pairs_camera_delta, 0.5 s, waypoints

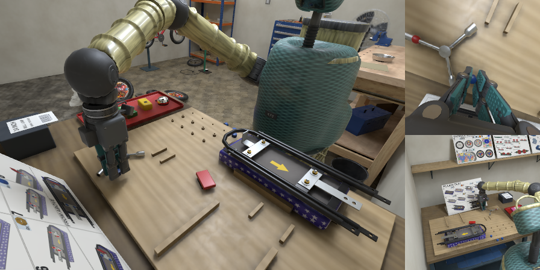R -211 79 513, -4 83 56, 77 39 -51, 13. Camera 415, 5 -83 -56

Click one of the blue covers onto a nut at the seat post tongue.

position x=+181 y=-29 z=-31 rotation rx=-0.2 ry=+1.9 rz=+1.0 grip=-4
